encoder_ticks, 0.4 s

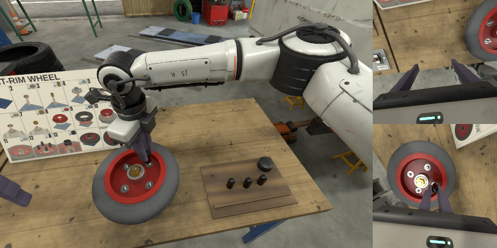R joints 96 1 -99 81 -83 83 -162, 438 59 953, 0 0 -100, 87 -50 0, 18. L joints 116 85 -107 127 97 -95 43, 329 361 1003, 0 0 -100, 1 -100 0, 104. Torso joints 394. Base. Camera 149 -13 1363, 68 -11 -72, -16 -99 0
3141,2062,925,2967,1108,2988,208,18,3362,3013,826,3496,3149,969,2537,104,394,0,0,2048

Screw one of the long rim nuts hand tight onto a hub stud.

3130,2061,917,2967,1099,2979,221,9,3362,3013,826,3496,3149,969,2537,104,394,0,0,2048
